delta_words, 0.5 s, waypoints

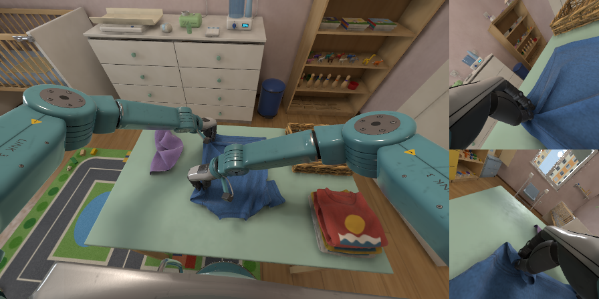R -83 562 269, -5 100 2, -97 -5 26, 0, tips 15 38 125, 23 49 125, 6 49 126. L -60 556 493, 3 100 5, -50 5 -87, 0, tips 15 -38 125, 26 -47 124, 4 -48 126. Base. Camera 1378, 0 79 61, 100 0 0

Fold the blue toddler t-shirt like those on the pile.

R right 5 up 16 away 1 ccw 1 tipleft 2t502523491i497489495m499491495 L left 14 up 2 away 27 tipaway 6 tipright 3t502479492i493511495m501507496 B500500500
